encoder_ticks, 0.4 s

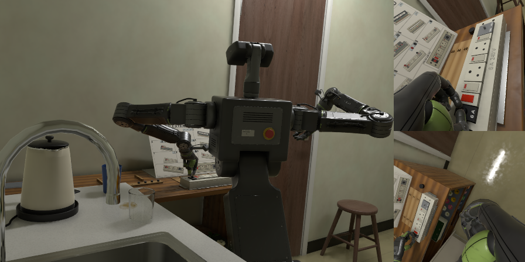R joints 92 120 -69 130 -47 83 -83, 237 -317 332, 8 94 -33, 34 -34 -88, 96, tips 15 -12 123, 21 106 124, 4 106 125, -13 107 122, -28 104 102. L joints 84 57 -119 135 21 -51 75, 362 137 54, 3 -2 -100, -86 50 -4, 0, tips 18 -34 106, 19 -53 108, 7 -43 67, -10 -42 60, -22 -40 54. Torso joints 449. Base. Camera -1418 559 534, 96 -23 -14, -23 -97 6
3095,3416,1263,3529,1512,2997,1099,96,15,-12,123,21,106,124,4,106,125,-13,107,122,-28,104,102,2998,2694,700,3580,2291,1464,2903,0,18,-34,106,19,-53,108,7,-43,67,-10,-42,60,-22,-40,54,449,0,0,2048

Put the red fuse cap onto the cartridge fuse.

3095,3416,1263,3529,1512,2997,1099,96,15,-12,123,21,106,124,4,106,125,-13,107,122,-28,104,102,2998,2694,700,3580,2291,1464,2903,10,18,-29,106,17,-65,108,7,-43,74,-10,-41,63,-21,-39,58,449,0,0,2048
